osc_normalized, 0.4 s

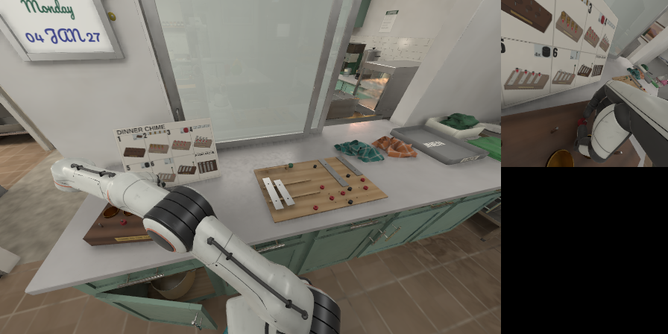R 581 454 984, 0 -3 -100, 59 -81 3, 9, tips 25 43 155, 25 85 157, 9 62 95, -14 59 85, -30 57 77. Base. Camera 25 141 1563, 75 -17 -64, -21 -98 0

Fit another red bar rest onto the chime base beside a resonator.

[-0.040, -0.333, 0.190, -0.002, 0.001, 0.096, 0.58, -0.010, -0.065, 0.006, -0.012, 0.094, 0.000, 0.000, -0.005, 0.056, 0.005, -0.001, 0.023, 0.005, -0.015, 0.033, 0.000, 0.000, 0.000]
